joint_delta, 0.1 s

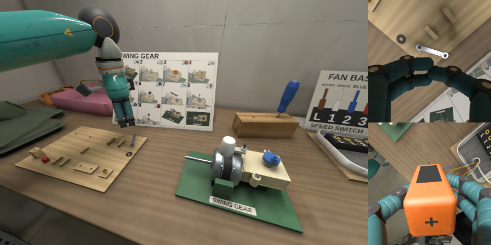R joints 84 100 -54 125 -69 94 -84, 341 -334 318, 2 1 -100, 67 -75 1, 35, tips 0 -26 145, 12 26 146, -12 27 147. L joints 58 44 -40 90 -117 101 78, 501 213 83, 0 0 -100, 84 54 0, 0, tips 0 6 129, 12 -4 130, -12 -4 130. Torso joints 474. Base. Head 5 32. Camera 197 8 288, 84 8 -53, 9 -100 0

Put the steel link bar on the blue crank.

R501500501499501501500485t500529487i500474490m500475491 L498495505496495502541500t500499499i500502499m500501499 E500500
